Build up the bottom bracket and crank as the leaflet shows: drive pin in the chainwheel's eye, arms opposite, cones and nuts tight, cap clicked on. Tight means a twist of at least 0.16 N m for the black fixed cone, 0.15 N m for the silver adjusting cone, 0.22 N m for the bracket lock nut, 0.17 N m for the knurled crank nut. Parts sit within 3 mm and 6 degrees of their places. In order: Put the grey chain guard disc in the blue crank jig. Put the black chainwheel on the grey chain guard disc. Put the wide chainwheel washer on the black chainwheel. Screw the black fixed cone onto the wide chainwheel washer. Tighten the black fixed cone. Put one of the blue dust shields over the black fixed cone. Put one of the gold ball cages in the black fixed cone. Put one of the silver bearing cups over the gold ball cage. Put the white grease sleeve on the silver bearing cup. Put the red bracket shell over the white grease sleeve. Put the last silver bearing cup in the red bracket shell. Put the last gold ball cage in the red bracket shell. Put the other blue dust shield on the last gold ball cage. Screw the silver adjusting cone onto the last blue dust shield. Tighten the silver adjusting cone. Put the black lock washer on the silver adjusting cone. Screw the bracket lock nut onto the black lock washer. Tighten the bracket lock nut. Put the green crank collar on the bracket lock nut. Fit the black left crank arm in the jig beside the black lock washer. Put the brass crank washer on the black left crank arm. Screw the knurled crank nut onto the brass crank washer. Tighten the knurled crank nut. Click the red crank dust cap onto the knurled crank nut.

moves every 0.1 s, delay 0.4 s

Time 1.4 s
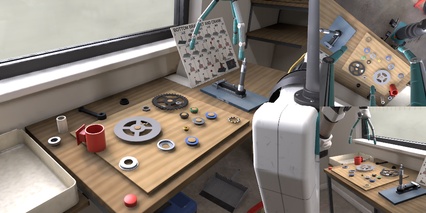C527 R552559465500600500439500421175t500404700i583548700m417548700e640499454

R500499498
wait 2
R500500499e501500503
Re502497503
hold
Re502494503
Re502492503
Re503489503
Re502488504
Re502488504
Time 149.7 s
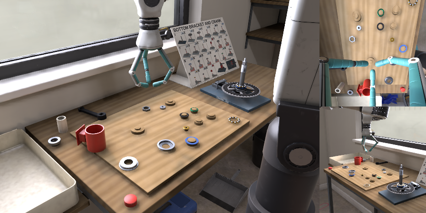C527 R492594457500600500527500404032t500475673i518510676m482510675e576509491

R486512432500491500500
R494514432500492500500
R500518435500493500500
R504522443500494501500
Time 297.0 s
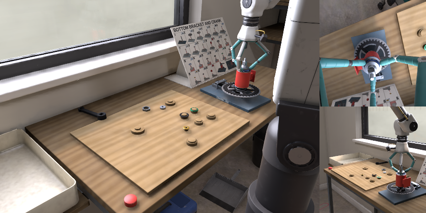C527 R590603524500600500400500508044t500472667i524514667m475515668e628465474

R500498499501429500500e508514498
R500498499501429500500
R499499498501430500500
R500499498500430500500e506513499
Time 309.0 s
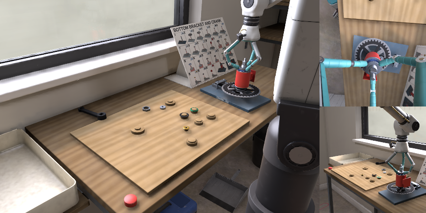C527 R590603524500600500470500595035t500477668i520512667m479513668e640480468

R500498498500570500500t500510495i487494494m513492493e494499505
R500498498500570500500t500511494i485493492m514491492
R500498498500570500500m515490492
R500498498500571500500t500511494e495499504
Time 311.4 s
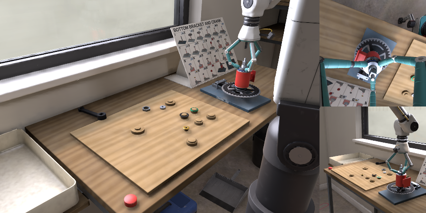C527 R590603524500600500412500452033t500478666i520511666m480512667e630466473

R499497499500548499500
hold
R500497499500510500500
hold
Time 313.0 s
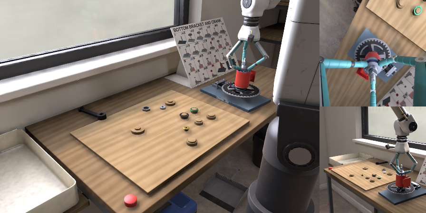C527 R590603524500600500426500567033t500478666i520511667m480512667e625462475

R500499499500463500500t500499500i502501500m498501500
R500499499500447500500t500499499i502502499m498501499e509514499
R499499499500436499500t500496500i504503500m496502500
R499499499500431499500t500495500
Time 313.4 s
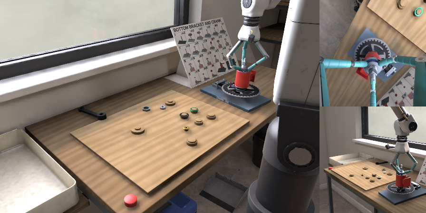C527 R590603524500600500423500564034t500477667i521511667m480512668e625462475

R500499498500430499500t500496501e509515499
R500499498500430500500
R499499498500430500500
R500499498500430500500
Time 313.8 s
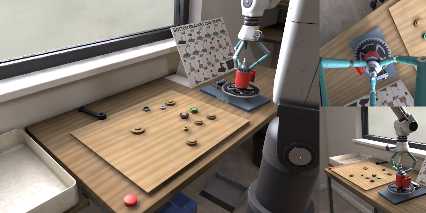C527 R590603524499600500404499527039t500475666i523512667m478514667e627464474

R499499498500429500500e506513499
R499498499500429500500
R500498499501429500500
R500498499501430500500e507513498
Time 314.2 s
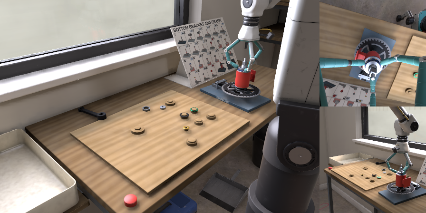C527 R590603524500600500418500442046t500470667i526514667m475515668e631467473

R500499498501430500500
R499498498500430500500
R500499498500429500500
R499498499500429500500e504513500
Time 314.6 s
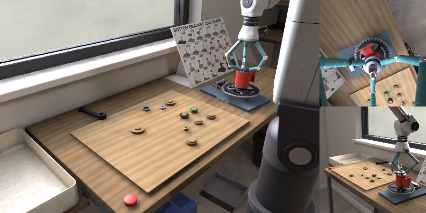C527 R590603524500600500485500401046t500470667i526514667m475515668e633470472

R500499499500430500500
R500499499500430500500
R500499498500430500500
R499498498501429500500e502510500
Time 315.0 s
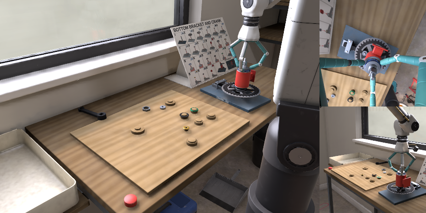C527 R590603524500600500561500421046t500470667i526514667m475515668e635473471

R499498498501429500500
R499498499500429500500
R500499499500430500500e502510500
R499499499500430500500
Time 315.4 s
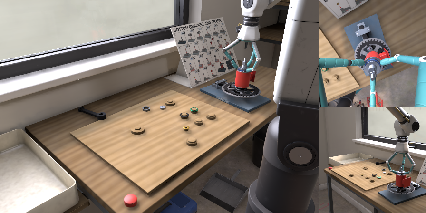C527 R590603524500600500599500489046t500470667i526514667m475515668e637475470

R499499499500430500500e502511500
R499498498500429500500
R500499498500429500500
R500499498500433500500e502510500
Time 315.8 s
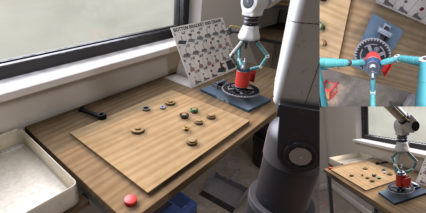C527 R590603524500600500577500564046t500470667i526514667m475515668e638477469

R500499499500452500500
R499498499
hold
hold
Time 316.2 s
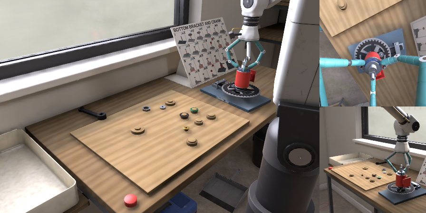C527 R590603524500600500517500599046t500470667i526514667m475515668e639479468

R499499499500499500500
hold
hold
hold
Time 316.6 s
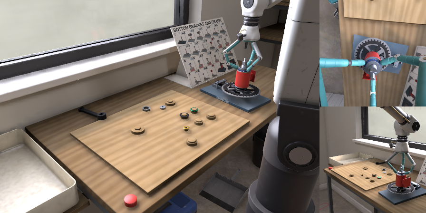C527 R590603524500600500466500594046t500470667i526514667m475515668e640480468

R500498498500501500500t500505500i496498500m504497500
hold
R500498498500502500500t500505500i496498500m504497500
R499498499500504500500t500505500i496498500m504497500
R499499499500511500500t500499500i496498500m505498500
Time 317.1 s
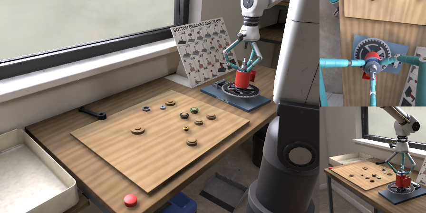C527 R590603524500600500465500594046t500470667i526514667m475515668e640481468

R499499499500520500500t500502499i498499499m503499498
R499499499500537499500t500508496i492496496m508495495
R499499498500553499500t500513493i487494493m513492492e495499504
R499498499500564500500t500514493i485493492m515490492
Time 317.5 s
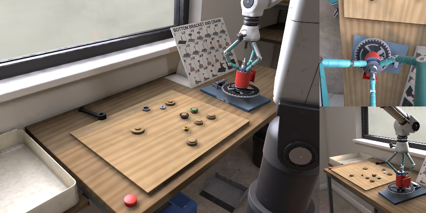C527 R590603524500600500467500594036t500476668i521512667m479512668e640480468

R500498499500569500500t500512494m515490492
R500498499500570500500e495498504
R500498499500570500500
R500498498500570500500
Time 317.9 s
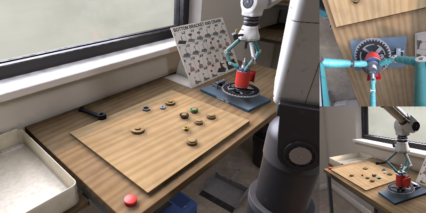C527 R590603524500600500502500600033t500477666i521511667m481512667e639479468

R500498498500570500500e495498504
R500498498500571500500
R500498498500571500500
R500498498500571500500e494497504
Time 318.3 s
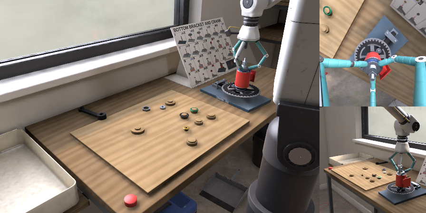C527 R590603524500600500572500569033t500478666i520511666m480512667e638478469

R499498498500570500500
R499498498500570500500
R499498498500570500500e494497504
R499498498500571500500
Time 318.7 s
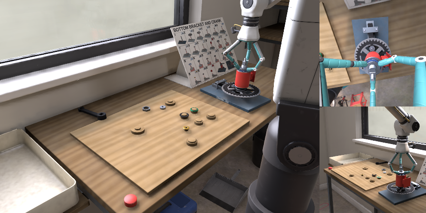C527 R590603524500600500600500496033t500478666i520511666m480512667e637475470

R499498498500571500500i484494492
R499498498501571500500e493498505
R499498498501570500500
R499497498501570500500
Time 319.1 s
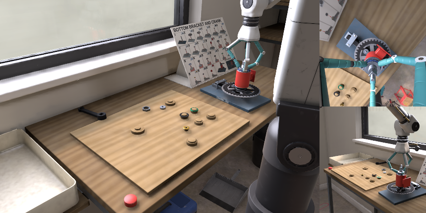C527 R590603524500600500567500426033t500478666i520511666m480512667e635473471

R499497498500570500500
R499498498500571500500
R499498499500571500500e490496506
R499497499500571500500
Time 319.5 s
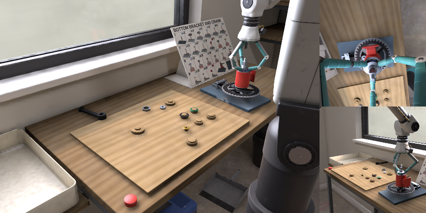C527 R590603524500600500493500400033t500478666i520511666m480512667e634471471

R499497499500570500500e492499505
R499497499500570500500
R499497499500571500500
R499497499500571499500e489496506
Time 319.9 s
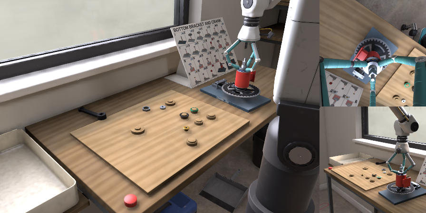C527 R590603524500600500423500436033t500478666i520511666m480512667e631467473

R499498499500567499500t500509496i485497493m512490493
R499498499500548500500t500507497i487498494m510491494
R499497499500527500500t500509496i485497493m512490493
Rt500511495i484496492m514489491
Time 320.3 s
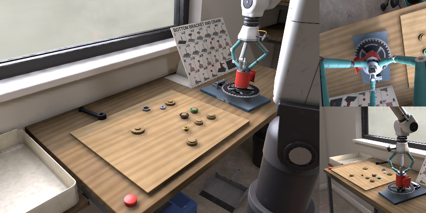C527 R590603524499600500401499510033t500478666i521510667m481512667e628465474

R500498499i483496492
hold
hold
hold
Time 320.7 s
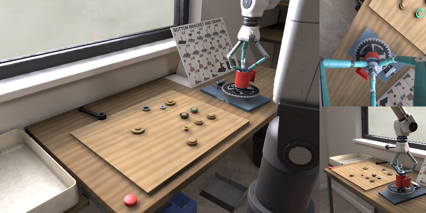C527 R590603524500600500424500565033t500477666i520510667m480512667e625463475

R500497499500503500500
R500497499500505500500
R500498499500507500500
R500498499500507499500
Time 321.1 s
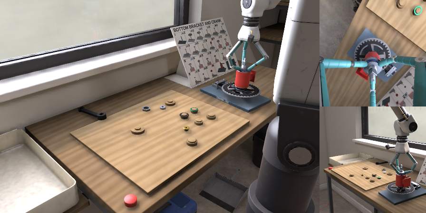C527 R590603524500600500425500567033t500477666i520511666m480511667e625463475

hold
hold
hold
hold
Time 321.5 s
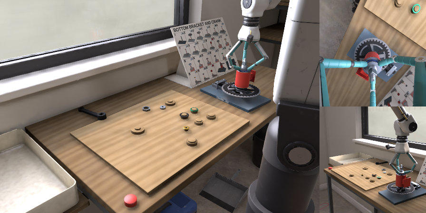C527 R590603524500600500429500570033t500478666i520511666m480511667e625462475

hold
R500498499500499500500t500506498i490498496m508494496
R500498499500497500500t500501500i499500500m501499500
R500498499500490500500t500499500i501500500m499500500
R500498499500481500500t500499500i501501500m499500500
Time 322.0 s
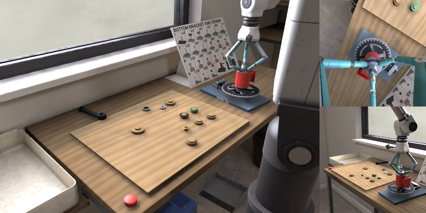C527 R590603524500600500431500572033t500478666i520511666m480512667e624462475

R499499499500464500500t500498500i501501500m498501500
R500499499500448500500t500498499i502501499e509514499
R499499498500437500500t500496500i504502500m496503500
R499499498500432500500i503502500
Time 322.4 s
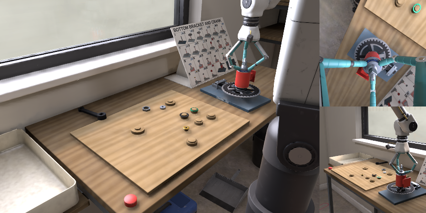C527 R590603524500600500426500568036t500476667i521511667m479512668e625462475

R500499498500431500500i502502501e510515498
R500499499500430500500
R500499499500431500500
R499498499500430500500
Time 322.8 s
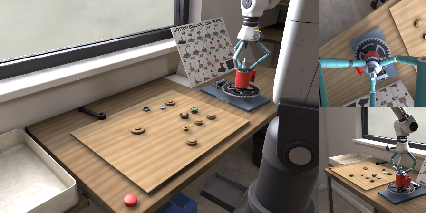C527 R590603524500600500401500517043t500472667i524513667m476514668e627464474

R499498498501430499500e506512499
R499498498501430500500
R500499498501431500500
R501499498500431500500e506513499
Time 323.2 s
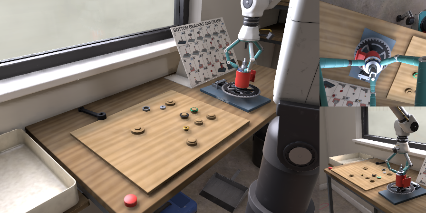C527 R590603524500600500419499442046t500471667i525514667m474515668e630467473

R500499499500431500500
R499498499500430500500
R500498499500430500500e503511500
R499498499501430500500
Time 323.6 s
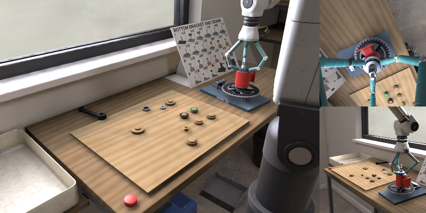C527 R590603524500600500485500401046t500471667i525514667m474515668e633470472

R499498499501431500500e505514499
R499499498501431500500
R499499498500431500500
R500499498500434500500
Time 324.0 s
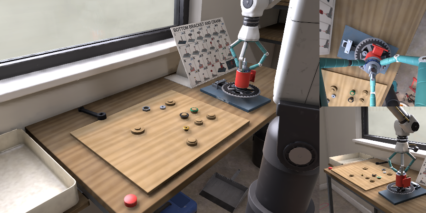C527 R590603524500600500560500420046t500471667i525514667m474515668e635472471

R500499498500452500500
R500499499500473500500
hold
R499498499
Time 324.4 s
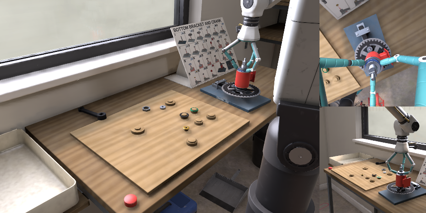C527 R590603524500600500599500486046t500471667i525514667m474515668e637475470

hold
hold
R500499498500501500500t500505500i496498500m504497499
R500499498500502500500
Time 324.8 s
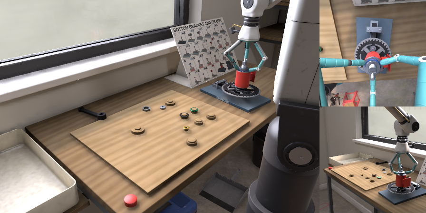C527 R590603524500600500598500519046t500471667i525514667m474515668e637476469

Rt500505500i496498500m504497500
R499498499500504500500t500501500i496498500m504498500
R500498499500511500500t500499500i496498500m504498500
R500499499500520500500t500501500i499499500m501500500e498503502
R499499499500536500500t500507497i494497497m506497497
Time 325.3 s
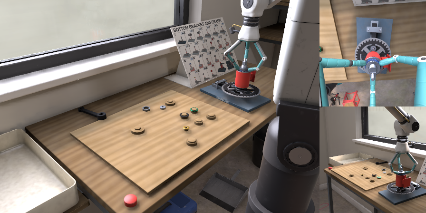C527 R590603524500600500598500518039t500475667i522513667m477513667e637476469

R499499498500551500500t500512494i488494493m511493493e495500504
R499499498500562500500t500512494i486494493m512491493
R500498498500567500500t500508496i486497494m509489494e495499504
R499498498500568500500t500509496i484498493m510488493
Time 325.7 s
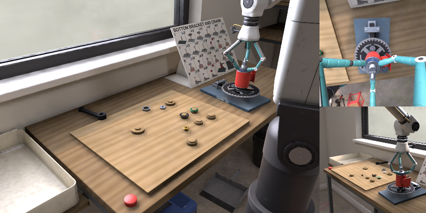C527 R590603524500600500600500508036t500475668i521511668m480512668e637475470

R499498498500498500500t500510495i482498492m511486492
R499498498i482498492
Ri482498492
Ri485495492m514490492
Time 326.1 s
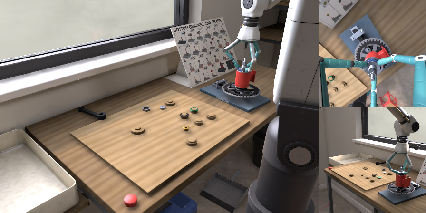C527 R590603524500600500586500448033t500478666i522507667m482515667e636474470

hold
Rt500511495m517492492
R498498496501502500500
R498498496501506500500
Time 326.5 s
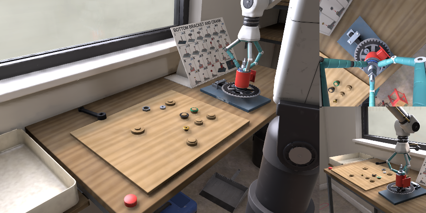C527 R590603525500600500584500446033t500478666i518512667m477510667e636474470

R499498496501509500500
R499498497500511500500m518491491
R499498497500509500500
hold
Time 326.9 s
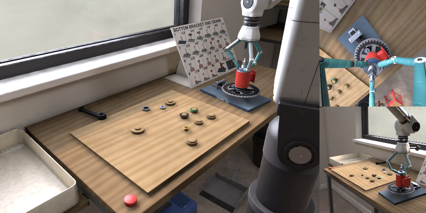C527 R590603525499600499586500448033t500478666i518512667m478511667e636474470

hold
hold
R499498497501502500500t500510496i484496492m516489491
R499498497501504500500
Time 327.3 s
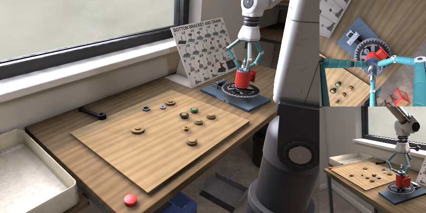C527 R590603525499600499579500439033t500479666i519510667m479512667e636473470

R499498497500506500500
R499498497500507499500
Ri483497491m516488491
hold
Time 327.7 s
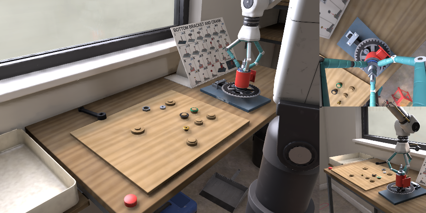C527 R590603525499600500578500437033t500479666i520510667m479513667e636473470

hold
hold
R499498497500502500500
R499498497500505500500
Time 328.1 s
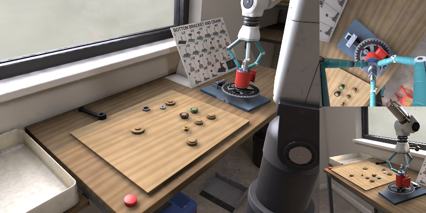C527 R590603525500600500573500432033t500479666i520510667m480513667e635473471

R499498497500506500500i482498491
R499498497500507500500
hold
Rt500509496m515488491
